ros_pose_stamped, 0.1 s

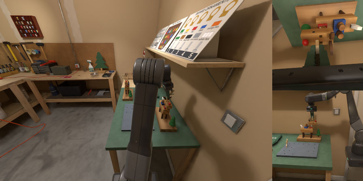R 549 -274 303, -1 -24 -97, 100 -3 0, 8. Base. Camera -78 -3 693, 88 -2 -47, -2 -100 0
pose: {position: {x: 0.5490, y: -0.2737, z: 0.3028}, orientation: {x: 0.710, y: 0.693, z: -0.089, w: 0.084}}
gripper: {position: 0.0076}
base: {forward: 0.0000, left: 0.0000, turn_left: 0.000}

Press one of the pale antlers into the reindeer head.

pose: {position: {x: 0.5588, y: -0.2966, z: 0.2974}, orientation: {x: 0.710, y: 0.692, z: -0.092, w: 0.091}}
gripper: {position: 0.0000}
